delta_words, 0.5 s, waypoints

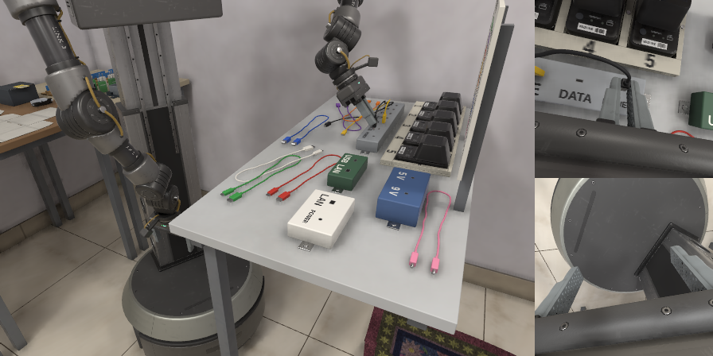R -333 733 912, -5 98 20, -94 -11 32, 110. L 281 356 960, 54 79 -30, -49 1 -87, 10. Base. Camera 1239, -2 48 87, 100 4 0

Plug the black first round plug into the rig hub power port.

R right 0 L right 1 down 4 tipaway 0 close 10 B500500500
